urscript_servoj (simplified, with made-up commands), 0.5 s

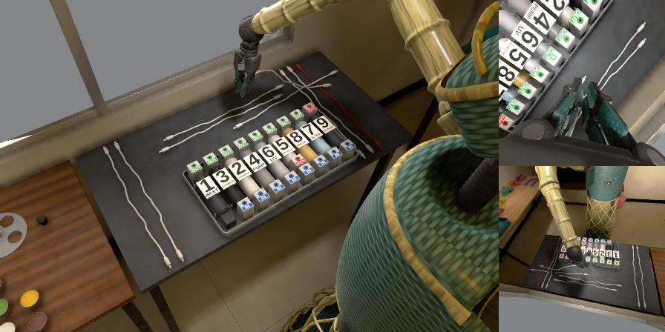R joints 114 18 26 77 -28 -47 90, 879 -170 224, -4 19 -98, 96 29 2, 13. Torso joints 829. Base. Camera 9 511 1295, 44 -37 -82, -62 -78 2
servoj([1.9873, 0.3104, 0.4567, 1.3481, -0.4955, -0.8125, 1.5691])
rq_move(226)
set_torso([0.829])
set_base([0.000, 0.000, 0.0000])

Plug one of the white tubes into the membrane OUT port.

servoj([2.1526, 0.2003, 0.2358, 1.6724, -0.8447, -0.5534, 1.5396])
rq_move(255)
set_base([0.000, 0.000, 0.0007])
